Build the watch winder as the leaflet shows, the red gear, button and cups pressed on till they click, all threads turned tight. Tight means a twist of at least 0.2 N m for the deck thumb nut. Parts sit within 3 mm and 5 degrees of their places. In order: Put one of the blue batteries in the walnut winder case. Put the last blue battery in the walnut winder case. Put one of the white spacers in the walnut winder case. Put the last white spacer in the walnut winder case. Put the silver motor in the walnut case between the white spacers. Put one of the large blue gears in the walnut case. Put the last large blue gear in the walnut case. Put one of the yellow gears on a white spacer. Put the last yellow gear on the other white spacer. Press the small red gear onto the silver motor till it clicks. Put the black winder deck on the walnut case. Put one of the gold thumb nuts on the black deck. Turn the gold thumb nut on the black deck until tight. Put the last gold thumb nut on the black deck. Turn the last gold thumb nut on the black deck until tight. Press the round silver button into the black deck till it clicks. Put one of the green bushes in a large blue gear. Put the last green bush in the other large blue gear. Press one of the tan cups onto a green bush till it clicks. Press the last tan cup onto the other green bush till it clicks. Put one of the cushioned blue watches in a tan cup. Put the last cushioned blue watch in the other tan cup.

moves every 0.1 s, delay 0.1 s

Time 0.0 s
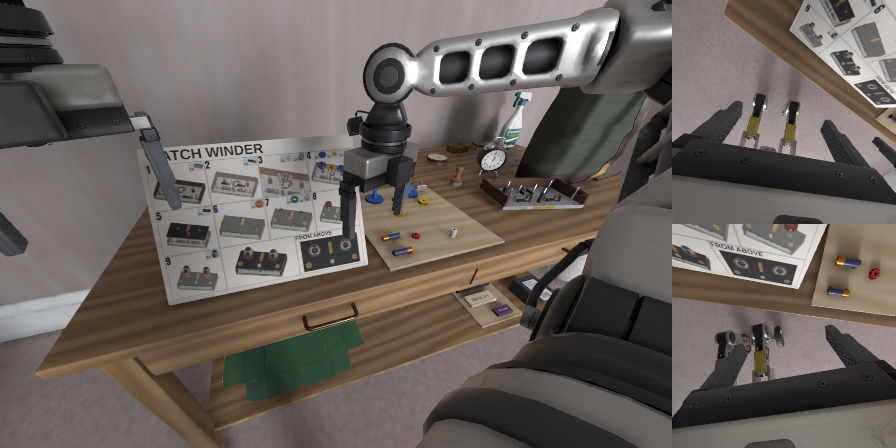C535 R519560336500600500578500562110e587498313 L445535299500600500578500562110e411493236 E462535

hold
E508500
E530501
E562501
E596502
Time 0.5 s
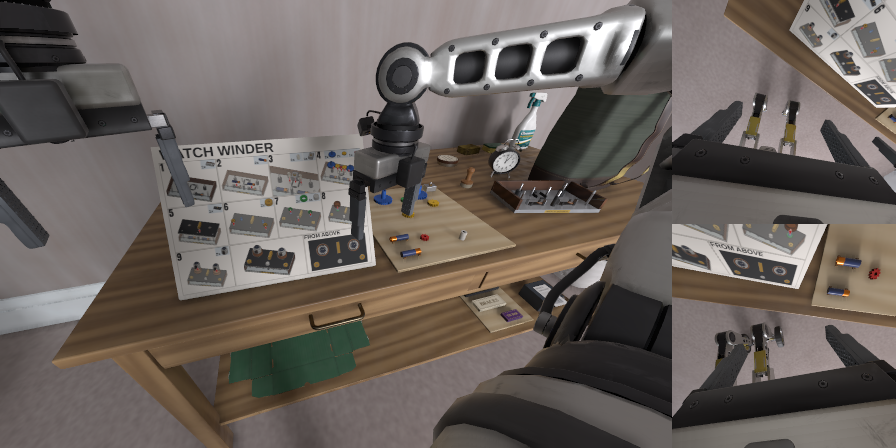C535 R526560335500600500582500557110e592498308 L450535302500600500582500557110e412493242 E466535

E623502
E642503
E649503
E644503
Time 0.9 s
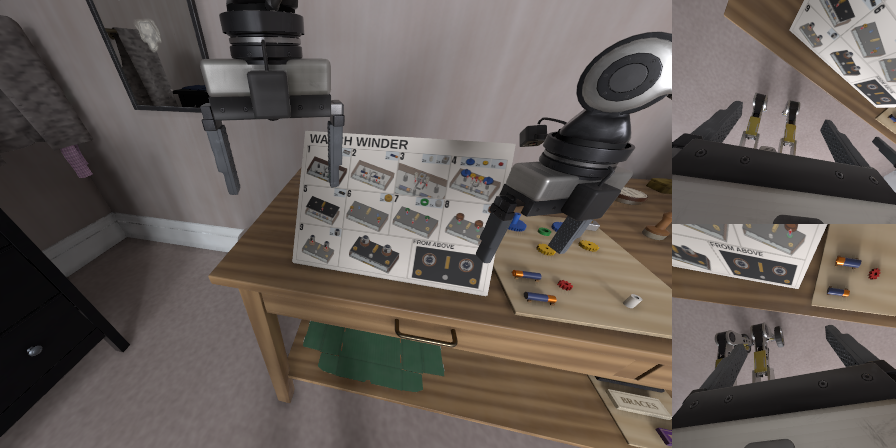C536 R576559309500600500600500508110e620498252 L494534319500600500600500508110e431493285 E495535

E627502
E599502
E564501
hold
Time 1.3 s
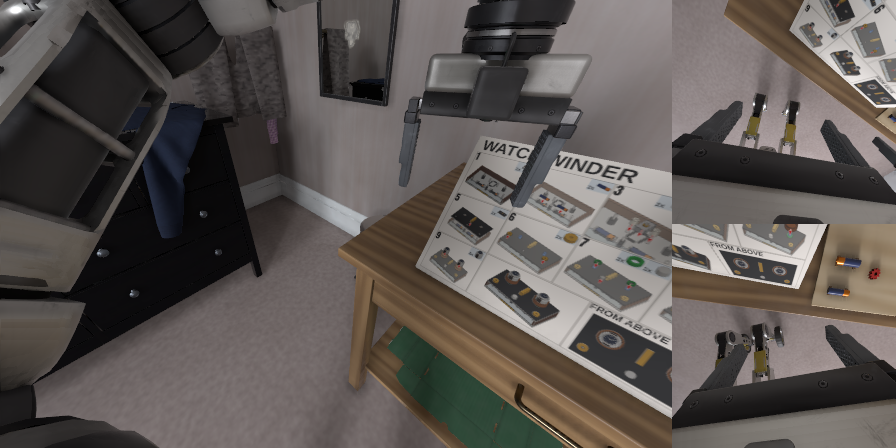C536 R607559261500600500590500457110e616498190 L541534311500600500590500457110e470492314 E526536

hold
hold
hold
hold
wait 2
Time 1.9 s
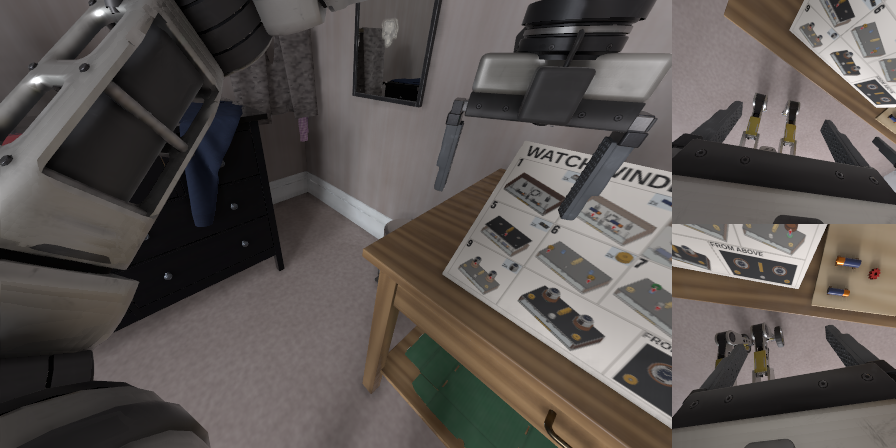C536 R609559253500600500587500450110e613498181 L547534307500600500587500450110e476492316 E530536

B500500498
B500500492
B500500485
B500500478
B500500471
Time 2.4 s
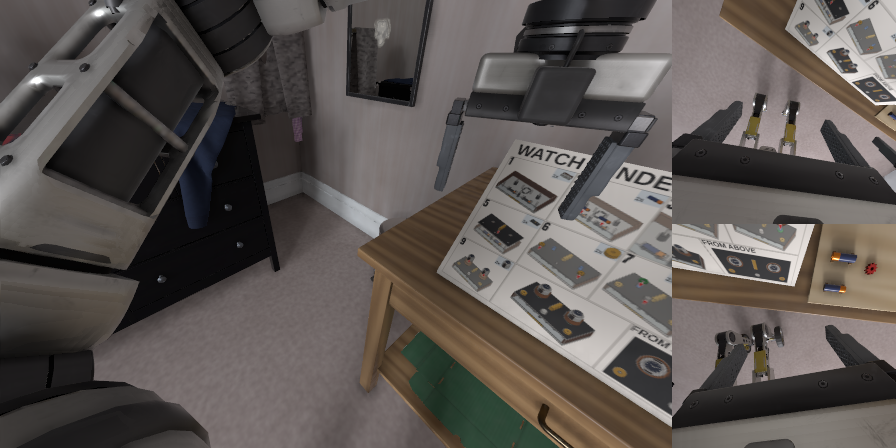C536 R609559253500600500587500450110e613498182 L547534307500600500587500450110e475492316 E530536

R500500499 B500500464
L501500499 B500500457
B500500451
B500500445
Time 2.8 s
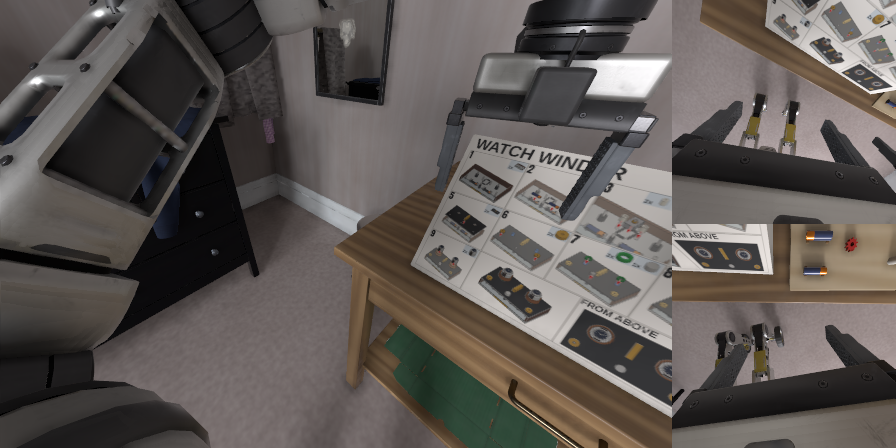C536 R609559253500600500587500450110e614498183 L547534307500600500587500450110e475492315 E530536

B500500440
B500500436
B500500431
R500500499 B500500427
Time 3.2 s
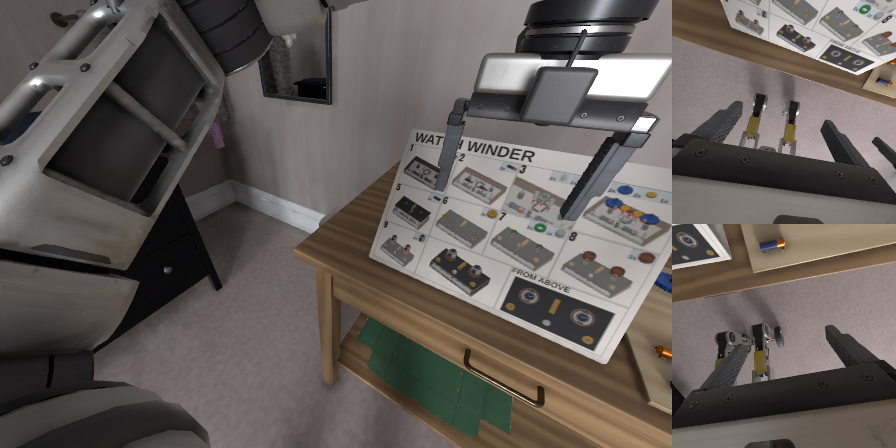C536 R609559253500600500587500450110e614498184 L547534307500600500587500450110e474492315 E530536

B500500423
B500500421
B500500418
B500500417
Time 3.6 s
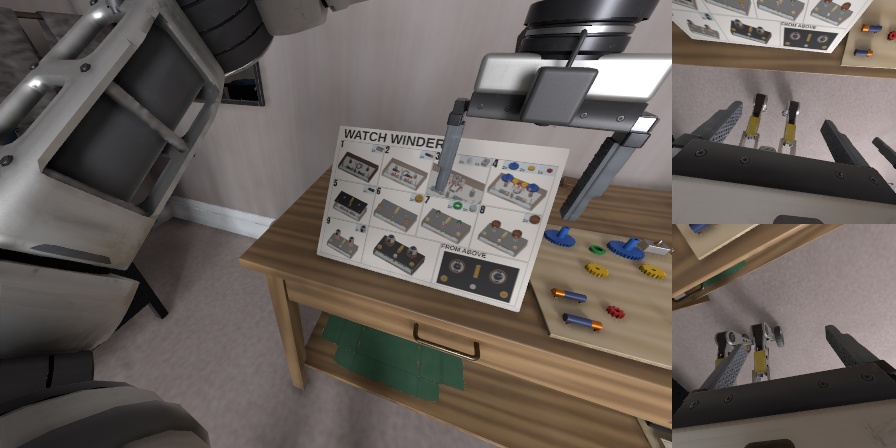C536 R609559252500600500587500450110e614498184 L547534307500600500587500450110e474492315 E530536

L501500500 B500500416
B500500415
L500500500 B500500415
B500500416
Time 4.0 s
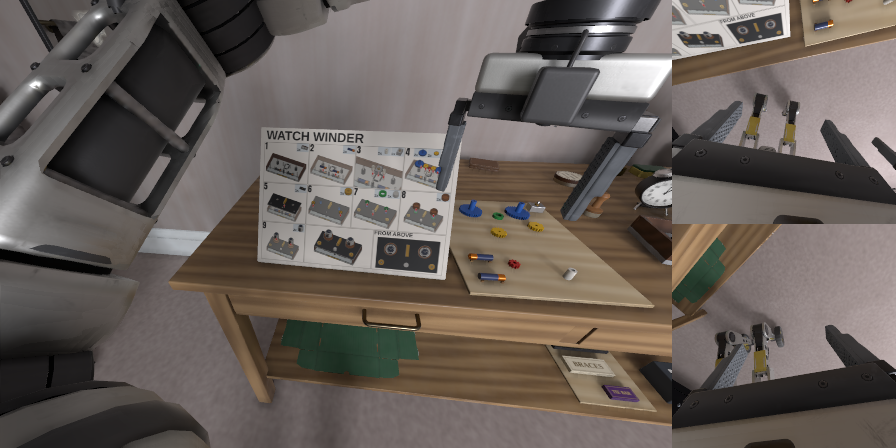C536 R609559252500600500587500450110e614498184 L547534307500600500587500450110e474492315 E530536

B500500418
B500500420
B500500422
B500500426
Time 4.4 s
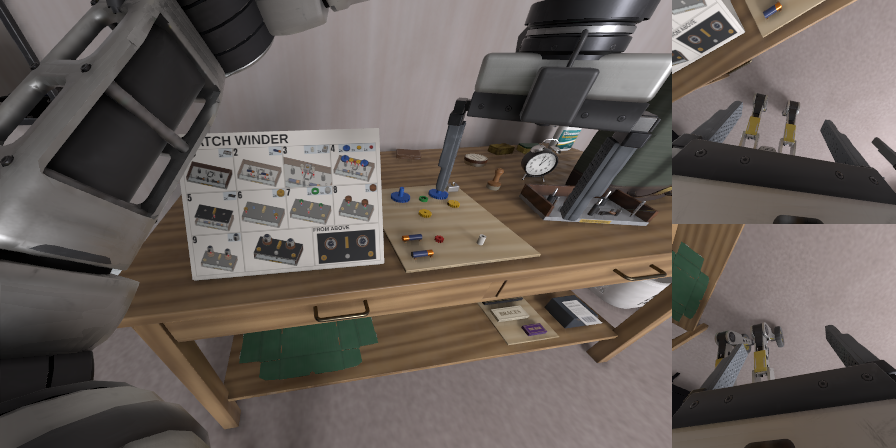C536 R609559252500600500587500450110e614498184 L547534307500600500587500450110e474492315 E530536

B500500430
B500500434
B500500438
B500500444
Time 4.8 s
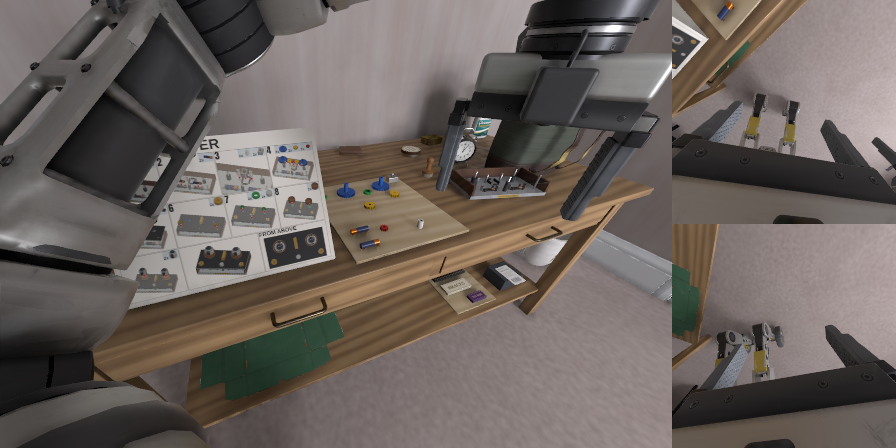C536 R609559252500600500587500450110e614498183 L547534307500600500587500450110e474492315 E530536

R500500501 B500500450
L499500500 B500500456
B500500462
B500500468
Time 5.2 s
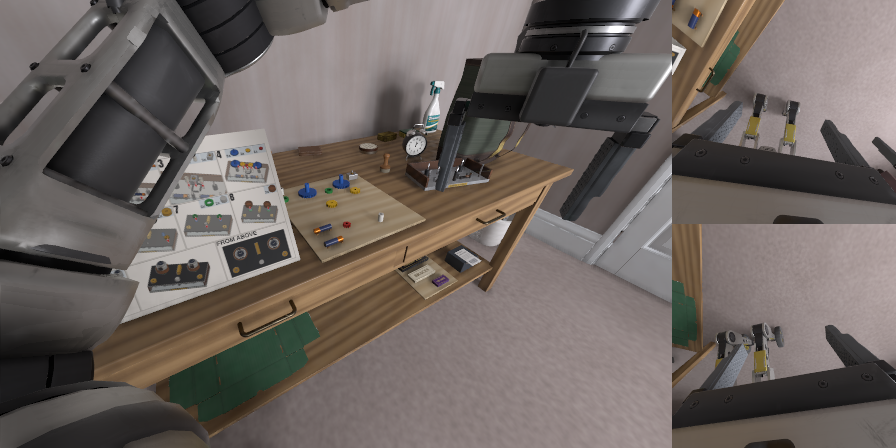C536 R609559253500600500587500450110e613498183 L547534307500600500587500450110e475492315 E530536

B500500475
B500500482
R500500501 L499500501 B500500490
hold
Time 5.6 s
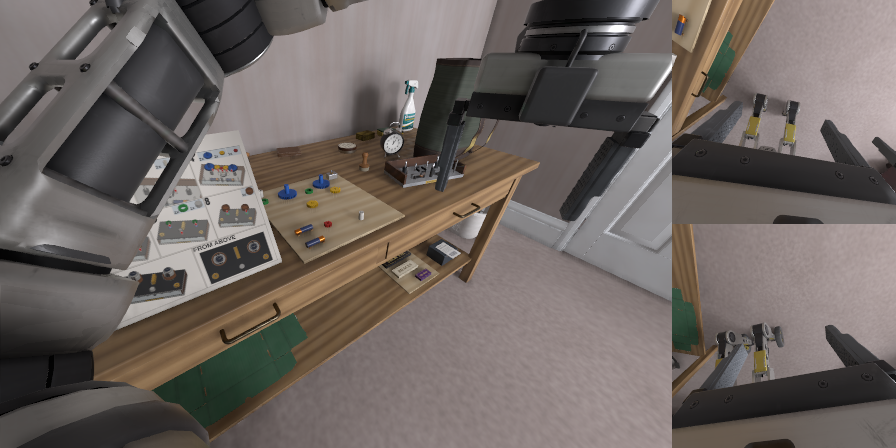C536 R609559253500600500587500450110e613498181 L547534307500600500587500450110e476492316 E530536

hold
hold
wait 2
R501500499
R504499498501501500500
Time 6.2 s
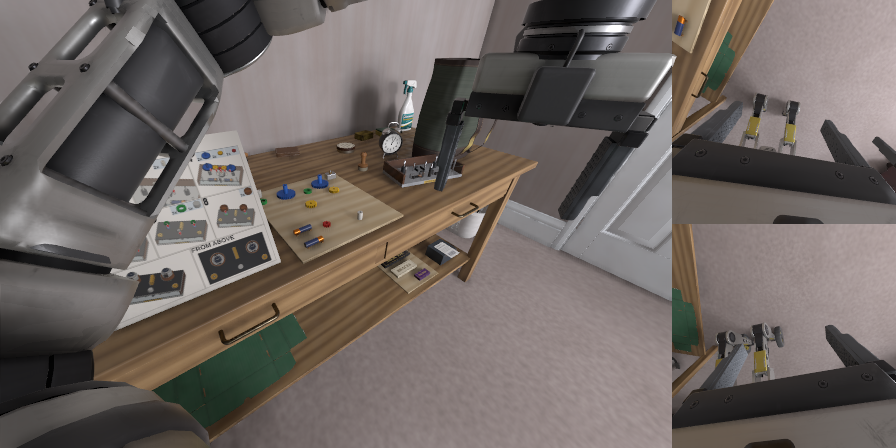C536 R609559253500600500587500450110e613498181 L547534307500600500587500450110e476492316 E530536

R507498497501503500500
R510497495501504500500e499503492
R513497494502505499500e498504489
R515497492502506499500e499507488
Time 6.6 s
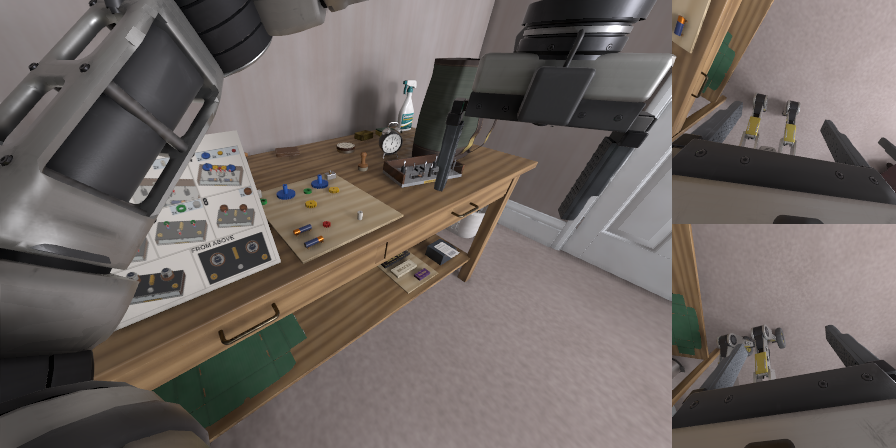C536 R612558251500600502584501446110e613499179 L547534307500600500587500450110e476492316 E530536

R517498490502507500500e499510486
R519498489503508501500e499512484
R520499488503508501500e499514483
R520501487503508501500e500516484
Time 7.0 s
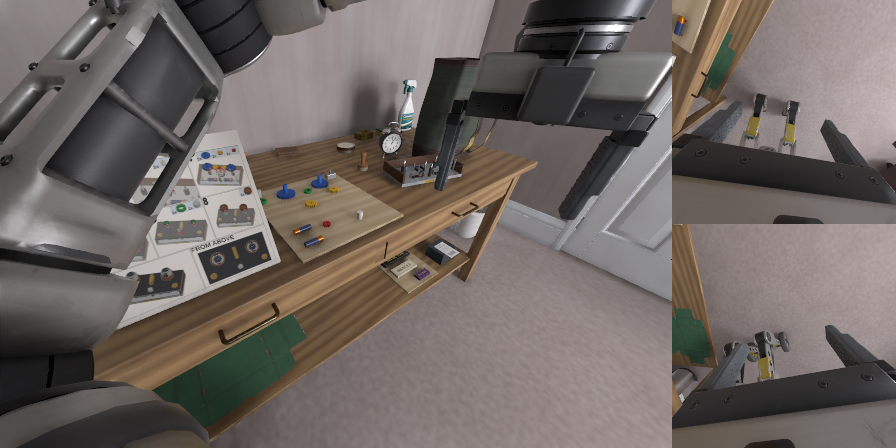C536 R620557247500600506578504438110e612503173 L547534307500600500587500450110e476492316 E530536

R519503487503508502500
R518504488503508502500
R517507489503508503500e502523489
R515509491503507503500e503526492
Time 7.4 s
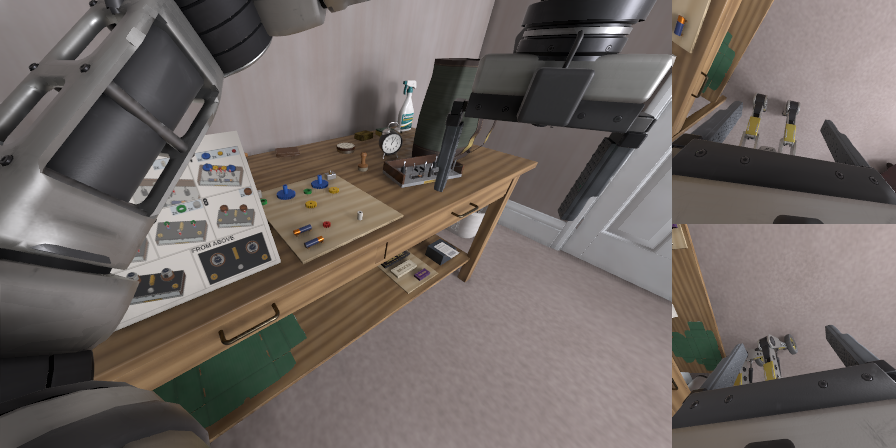C536 R628559242498599511570509429110e613511166 L547534307500600500587500450110e476492316 E530536

R514510493502506504500e505526497
R512511496501504504500e506526500
R510513500501503504500e507526503
R508513504501502503500e508524507
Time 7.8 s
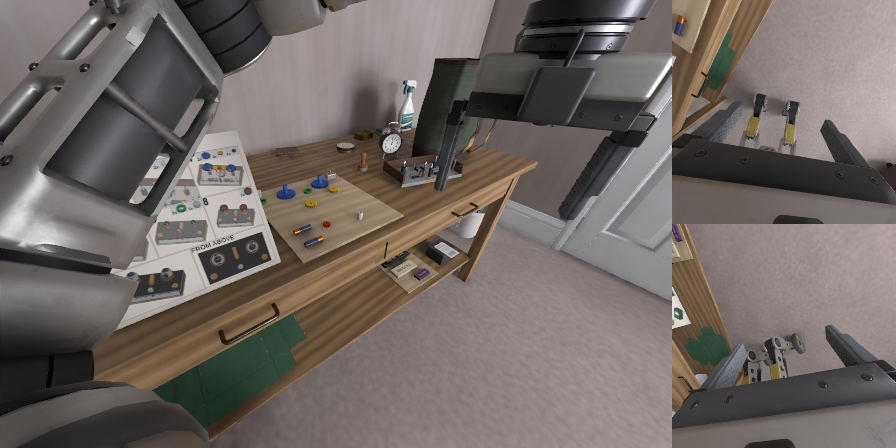C536 R634563239493599515563516424110e615522164 L547534307500600500587500450110e476492316 E530536

R507512507500501503500e509521510
R505511509499500502500e509518513
R504509512499499502500e509517516
R504506514499498501500e509513518 Le500500500
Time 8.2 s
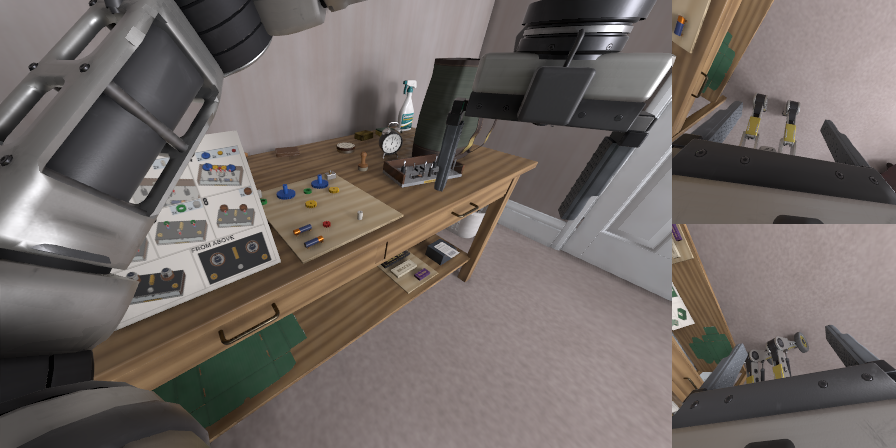C536 R637568243489598514562518424110e618532168 L547534307500600500587500450110e476492316 E530536

R503504515498497500500e510510519
R503502516497496498500e509506521
R503501516496497498500e508502521 Le500498500
R503498514496497497500e507499519
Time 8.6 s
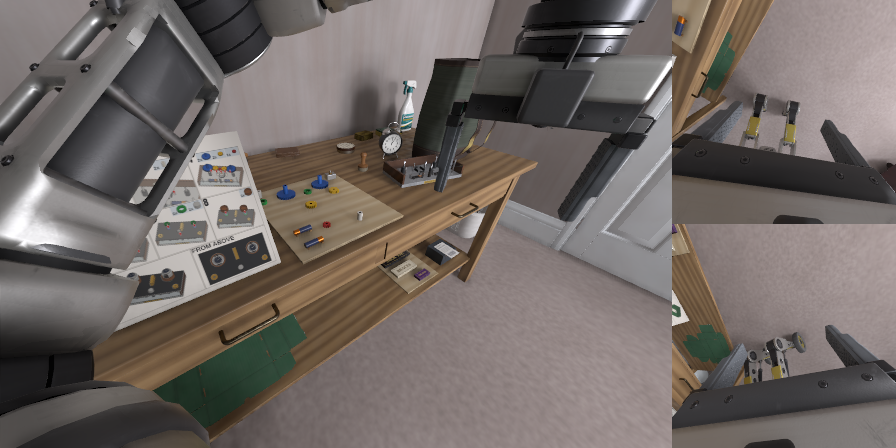C536 R638571249489599510565515426110e622537177 L547535307500600500587500450110e476493316 E530536

R503495513497497496500e506498518
R503495512497497496500e505496516 Le500499499
R503494511497498497500e504495515 Le500500498
R503493509497498496500e504495514
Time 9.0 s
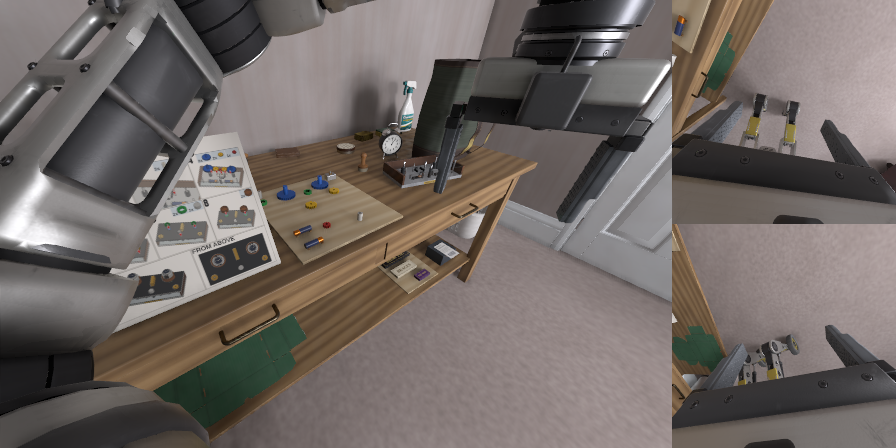C536 R639569255493600505569508428110e624536185 L547535307500600500587500450110e476492316 E530536

R503494507497499496500e502494511 Le501503501
R502495506498499497500e502495510
R502495505498499498500e500495506
R502496503499499498500
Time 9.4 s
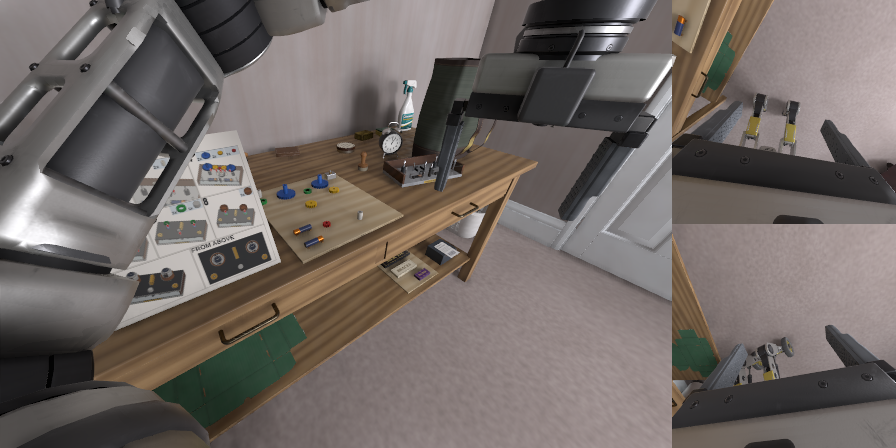C536 R640565258498600501571502429110e625533190 L547534307500600500587500450110e476492316 E530536

R501497502
hold
hold
hold
B502500500
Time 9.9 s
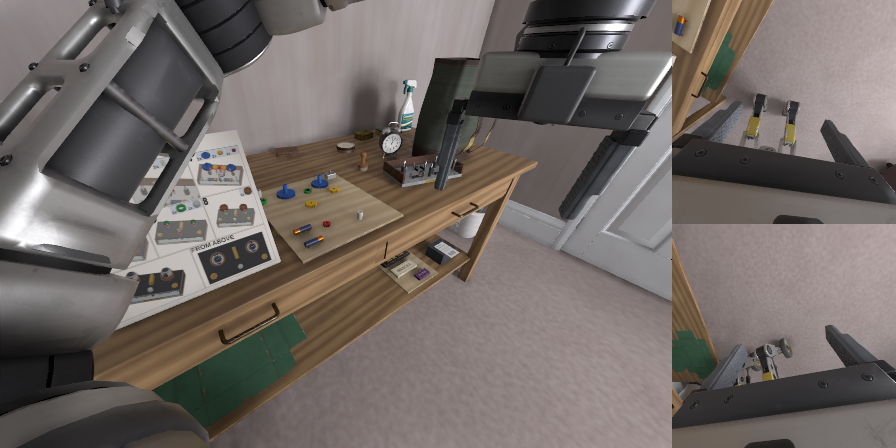C536 R641564258500600500571501430110e625532191 L547534307500600500587500450110e476492316 E530536

B508500500
B518500499
R501501501499500500500 B529500499
B540500498
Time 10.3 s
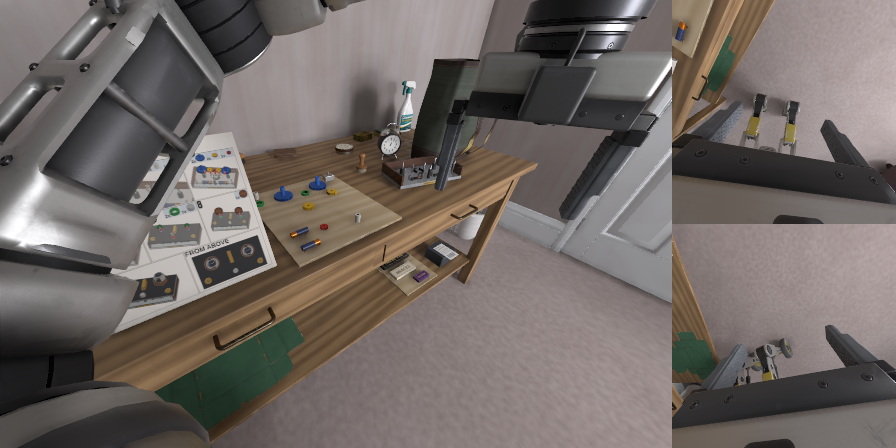C536 R641564258500600501571501429110e625532190 L547534307500600500587500450110e476492315 E530536

B548500498
B555500498
B561500498
B565500497
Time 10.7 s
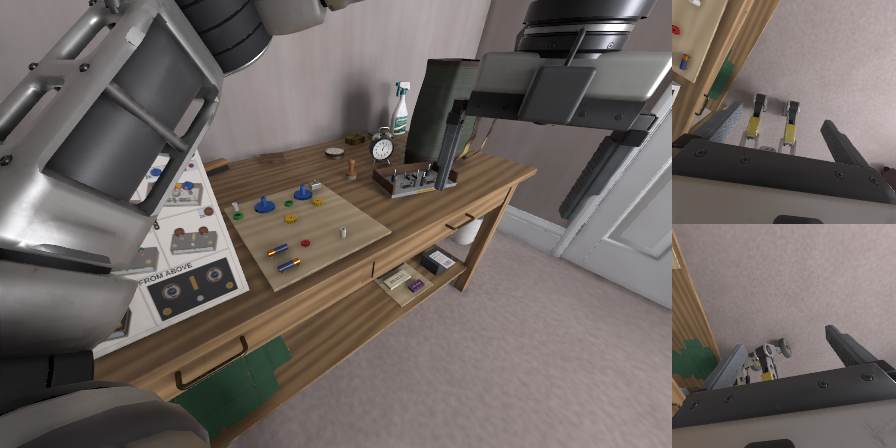C536 R641564258500600500571500429110e624532189 L547534307500600500587500450110e475492313 E530536

B567500497
B567500497
B566499497
B563499497
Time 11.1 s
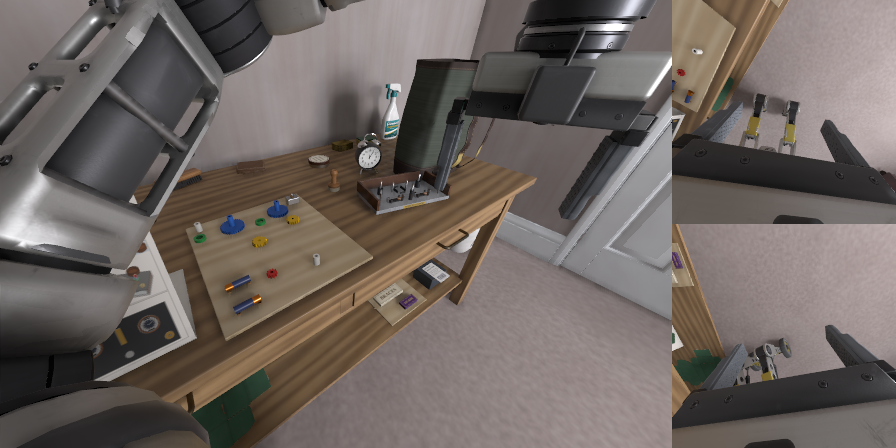C536 R641564258500600500571500429110e624532189 L547534307500600500587500450110e474492313 E530536

B557500498
B550500498
B542500498
B534500499
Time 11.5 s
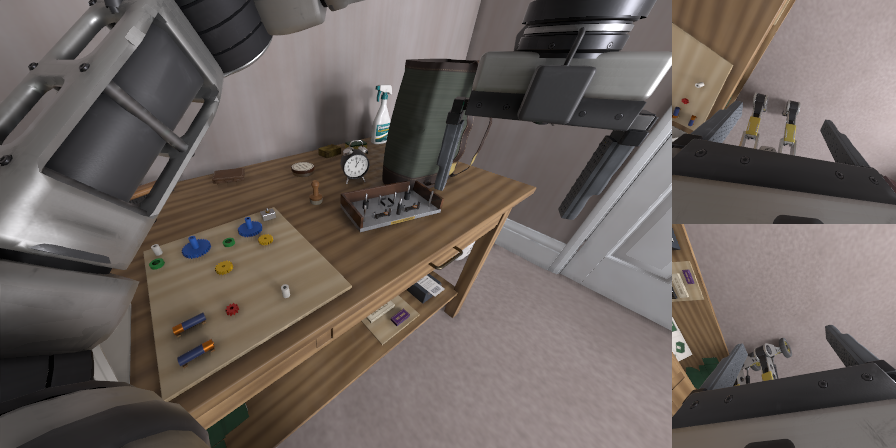C536 R641564258500600500571500430110e624532190 L547534307500600500587500450110e475492314 E530536

B523500499
B512500500
B503500502
B500500507
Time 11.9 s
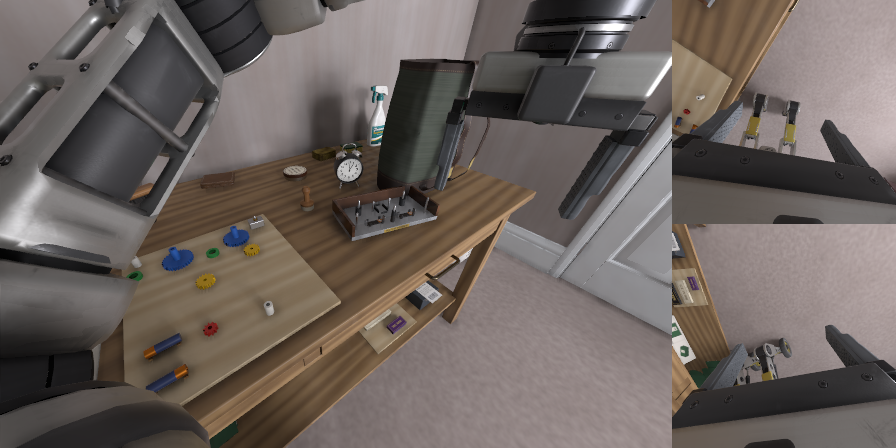C536 R641564258500600500571500430110e625532191 L547534307500600500587500450110e476492316 E530536

B499500515
B500500524
B500500532
R499500501 L499500501 B501500540
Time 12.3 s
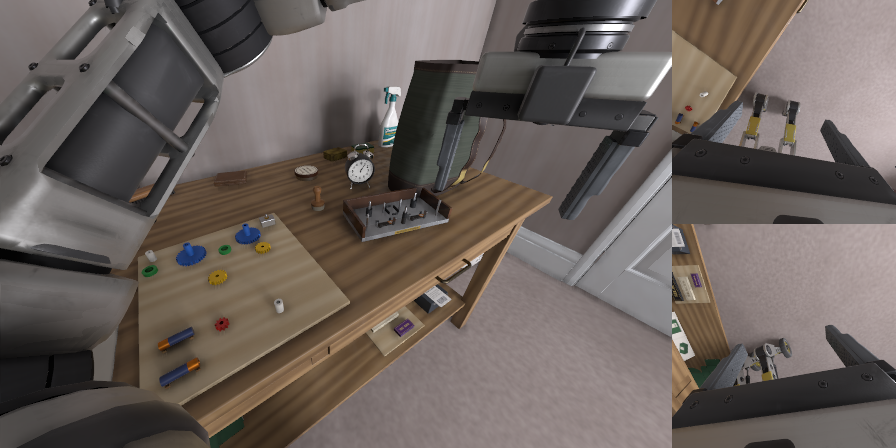C536 R641564258500600500571500430110e625532190 L547534307500600500587500450110e477492316 E530536

B501500547
B500500554
B500500559
B500500565
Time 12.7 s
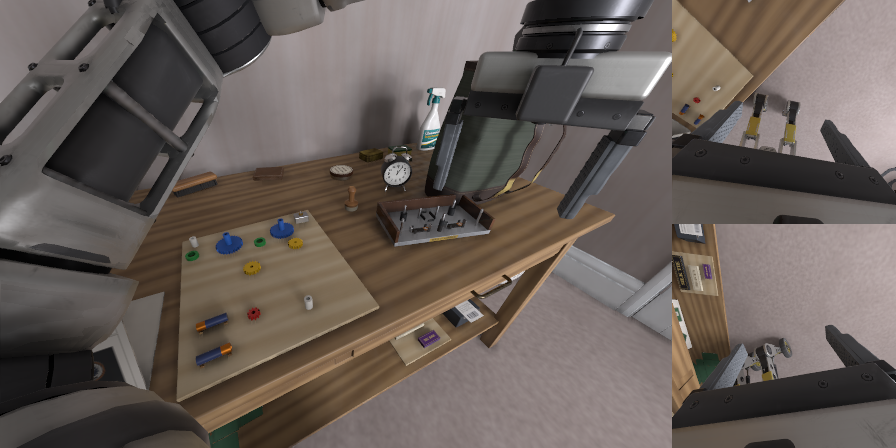C536 R641564259500600500571500430110e625532189 L546534308500600500587500450110e478492316 E530536

R500500501 B500500570
B500500575
L499500500 B500500578
B500500580
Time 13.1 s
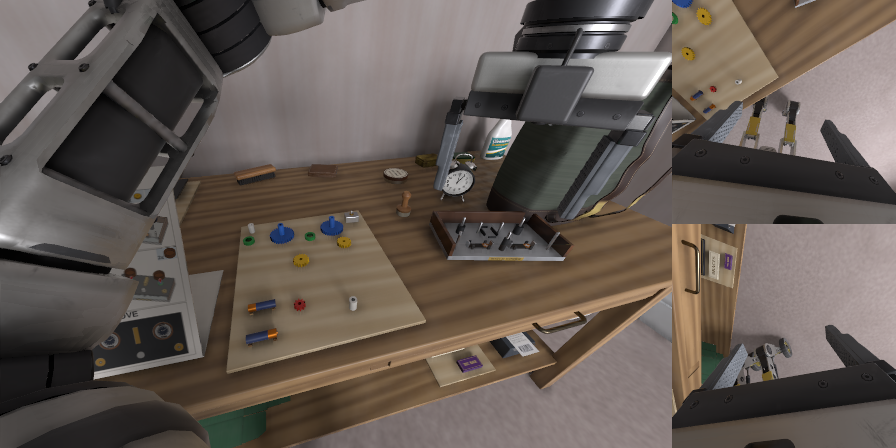C536 R641564259500600500571500430110e625532188 L547534308500600500587500450110e479492317 E530536

B500500582
B500500583
B500500584
B500500583
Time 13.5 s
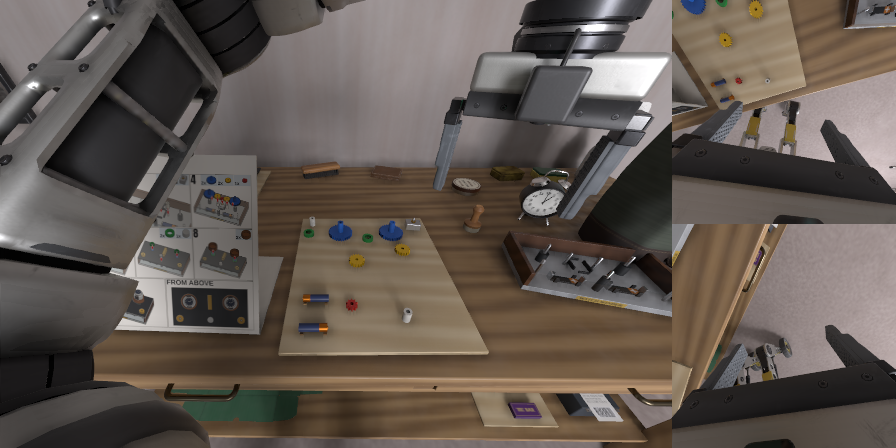C536 R641564259500600500571500429110e625532188 L546534308500600500587500450110e479492317 E530536

B500500581
B500500579
B500500576
B500500572
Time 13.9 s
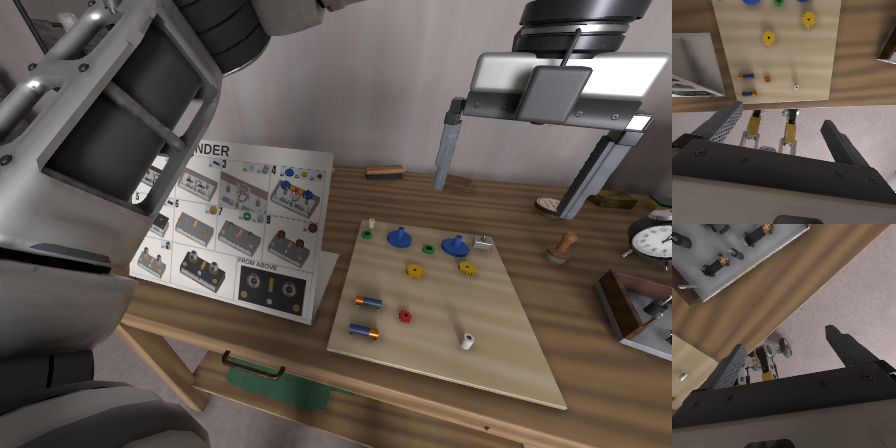C536 R641564259500600500571500429110e625532188 L546534308500600500587500450110e479492317 E530536

B500500567
B500500562
B500500556
B500500550
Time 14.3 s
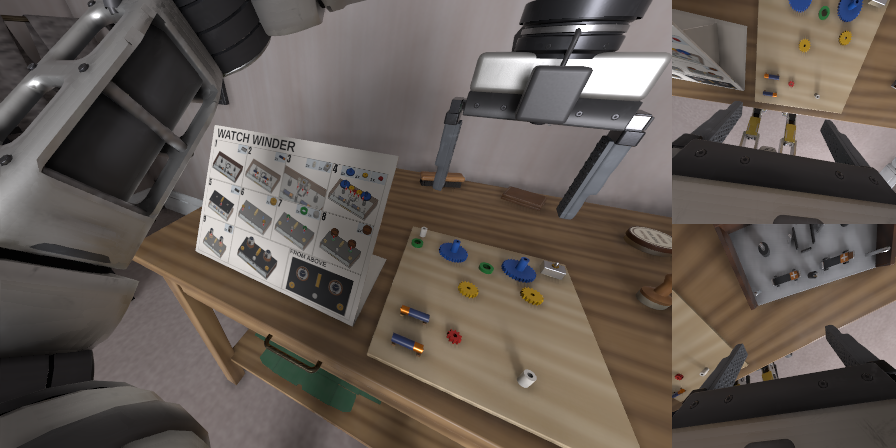C536 R641564259500600500571500429110e625532189 L546534308500600500587500450110e478492316 E530536

B500500543
B500500535
R501500499 L501500499 B500500527
B500500519
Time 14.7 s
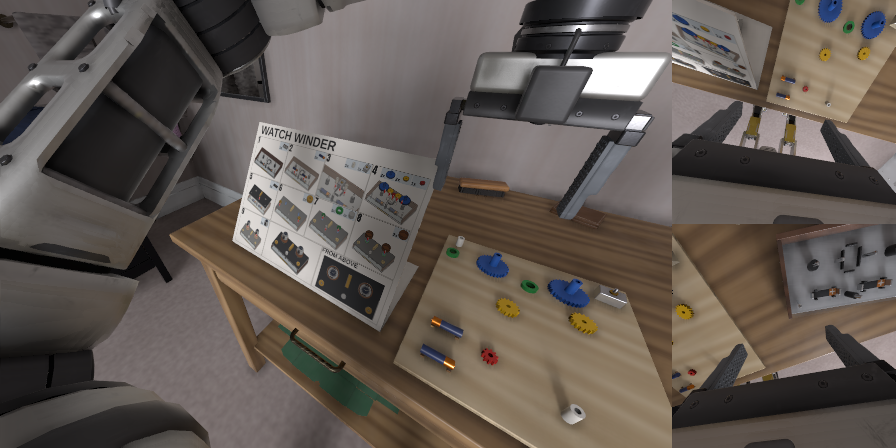C536 R641564259500600500571500430110e625532191 L546534308500600500587500450110e477492316 E530536

B500500511
R500500499
hold
hold
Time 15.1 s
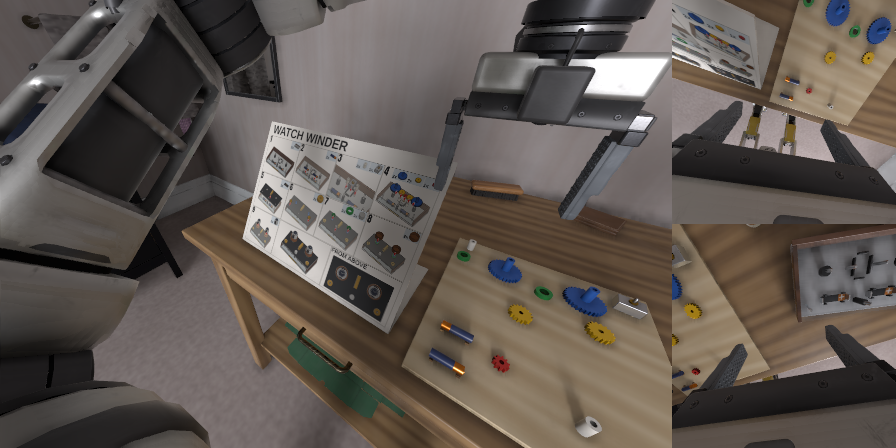C536 R641564258500600500571500429110e626532192 L547534307500600500587500450110e476492316 E530536

hold
E499500
E487501
E461501
E428503
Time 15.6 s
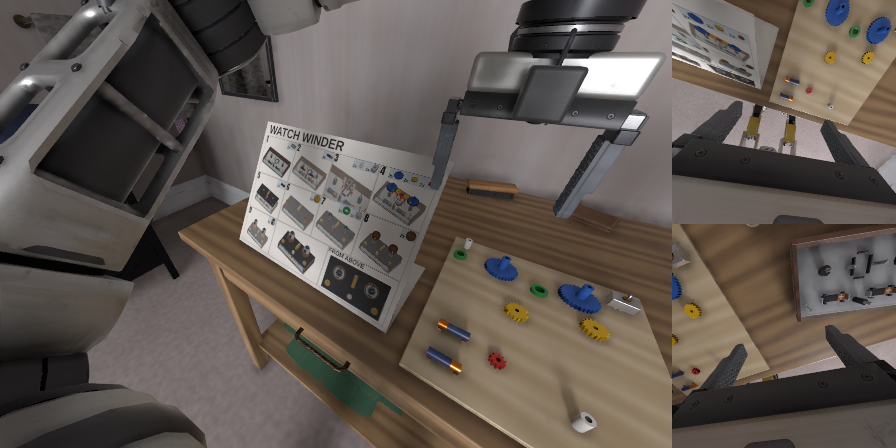C537 R640564262500600500573500431110e626532195 L544534309500600500588500452110e474492315 E529536

E396504
E373505
E364505
E371504
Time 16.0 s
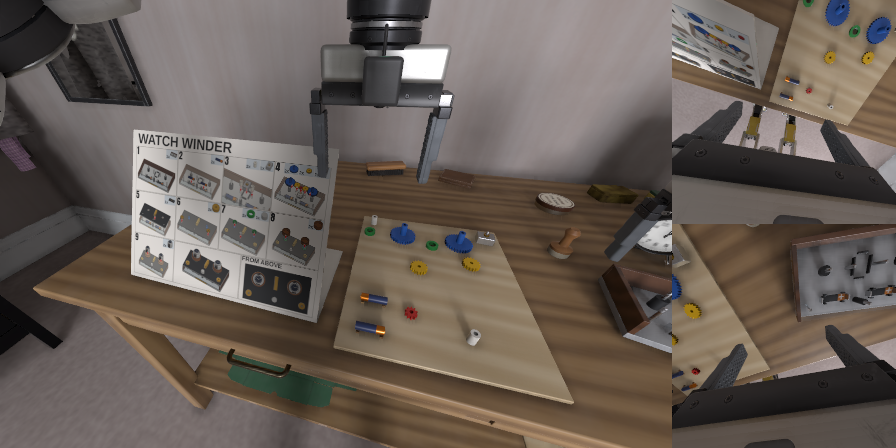C537 R613564317500600500595500469110e629531251 L506534319500600500600500494110e440492295 E503537

E392504
E426503
hold
hold
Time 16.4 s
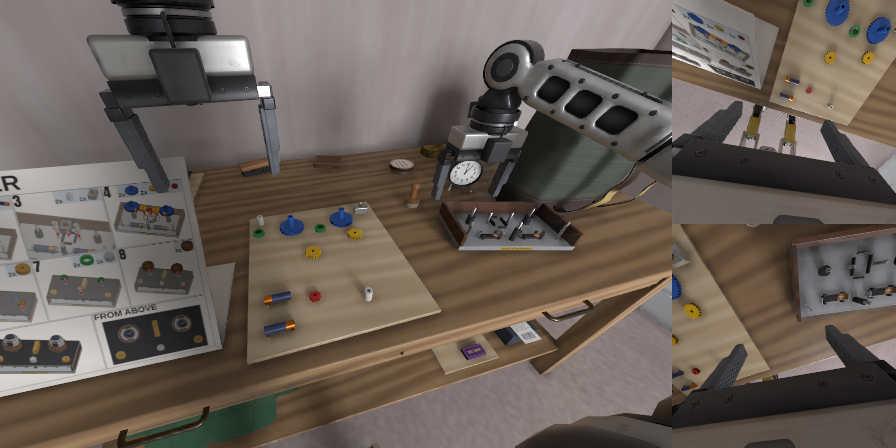C538 R564564356500600500599500512110e607531303 L467533312500600500593500538110e417492262 E478538

hold
hold
hold
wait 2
R503503505500501500484
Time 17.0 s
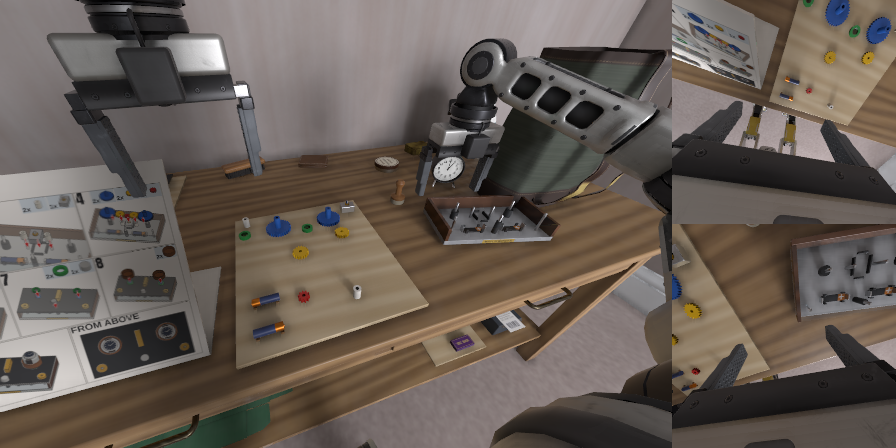C538 R559564358500600500599500516110e604531306 L464533311500600500591500541110e416492259 E476538

R506507512500502500460
R511513522500504500460
R514519529500506500460
R515525529500506500460
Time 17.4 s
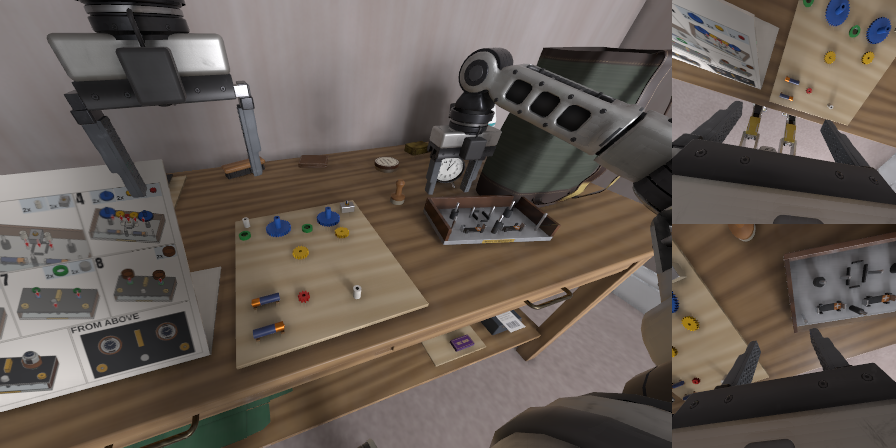C538 R563567365500600500599500511055e603532308 L464533311500600500591500541110e416492259 E476538

R513528524501504500479
R507522514501502500500
R502513505
R500507500
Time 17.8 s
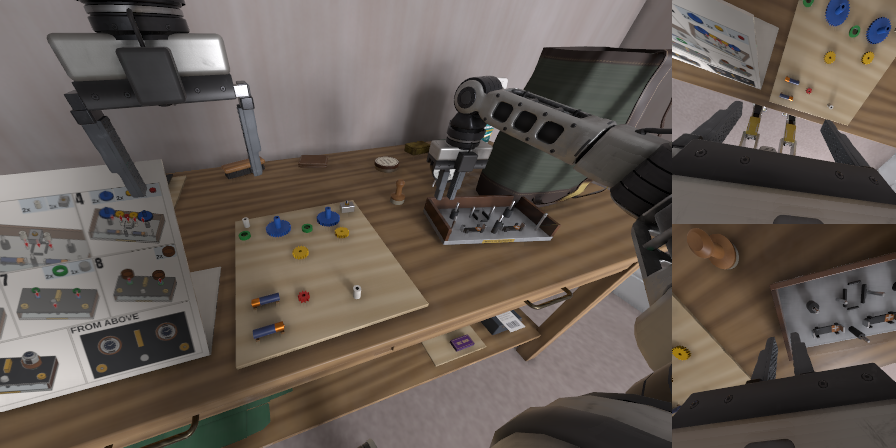C539 R567577373500600500600500506020e600534310 L464533311500600500591500541110e416492259 E476538

R500505500
R500503500
R500502500
hold
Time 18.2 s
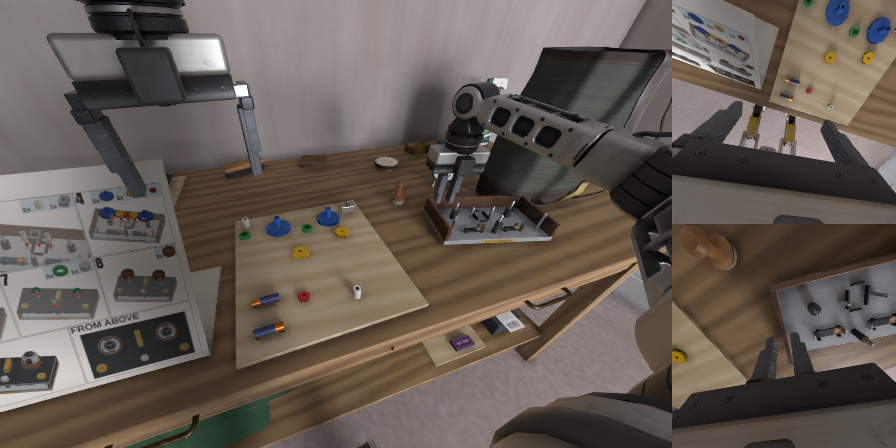C539 R567579373500600500600500506020e601535310 L464533311500600500591500541110e416492259 E476538

hold
hold
R499507500
R499515500
R499519500
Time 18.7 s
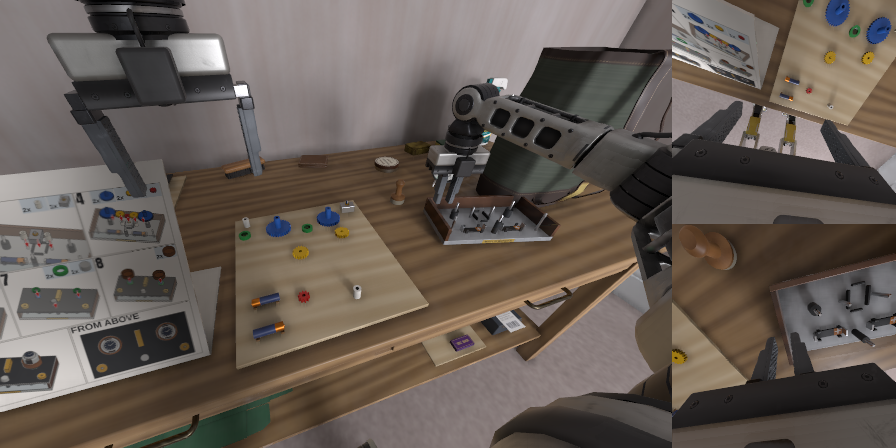C538 R567581373500600500600500506020e601535310 L464533311500600500591500541110e416492259 E476538

R500519500
R500519500
R500520500
R500518500
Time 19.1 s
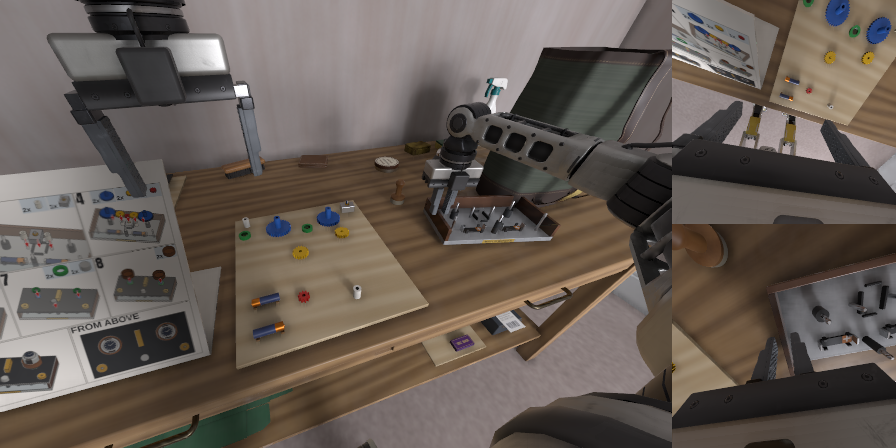C538 R567589373500600500600500506020e601537310 L464533311500600500591500541110e416492259 E476538

R500514500
R500508500
R500502500
hold
